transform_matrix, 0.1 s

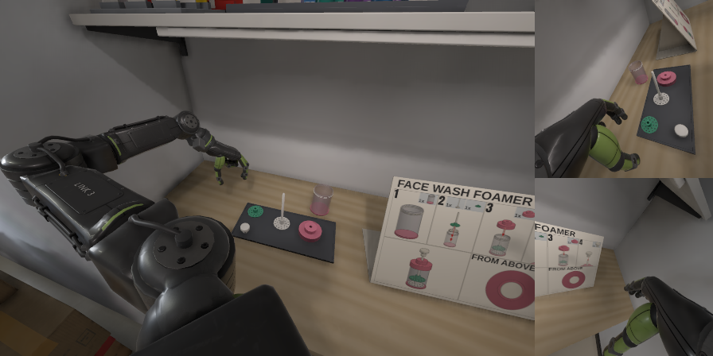R 544 -161 358, 0 0 -100, 100 0 0, 96, tips 15 -12 123, 21 106 124, 4 106 125, -13 107 122, -28 104 102. L 213 612 158, 0 -13 -99, -100 6 -1, 63, tips 15 -7 125, 24 -85 126, 6 -84 126, -10 -40 66, -21 -39 59. Base. Head 62 38. Camera 61 78 585, 37 69 -62, 88 -47 0
right matrix: 0.000 1.000 -0.003 0.544 1.000 0.000 -0.001 -0.161 -0.001 -0.003 -1.000 0.358; gripper: 0.096; thumb: 0.015 -0.012 0.123; index: 0.021 0.106 0.124; middle: 0.004 0.106 0.125; ring: -0.013 0.107 0.122; little: -0.028 0.104 0.102
left matrix: -0.057 -0.998 0.000 0.213 -0.989 0.057 -0.134 0.612 0.134 -0.008 -0.991 0.158; gripper: 0.063; thumb: 0.015 -0.007 0.125; index: 0.024 -0.085 0.126; middle: 0.006 -0.084 0.126; ring: -0.010 -0.040 0.066; little: -0.021 -0.039 0.059
base: 0.000 0.000 0.000
head: 1.082 0.665

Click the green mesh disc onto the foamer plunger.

right matrix: 0.000 1.000 -0.003 0.545 1.000 0.000 -0.001 -0.161 -0.001 -0.003 -1.000 0.358
left matrix: 0.011 -1.000 0.013 0.243 -0.970 -0.014 -0.242 0.591 0.242 -0.010 -0.970 0.120; gripper: 0.043; thumb: 0.015 -0.017 0.125; index: 0.024 -0.074 0.126; middle: 0.006 -0.072 0.126; little: -0.022 -0.039 0.059
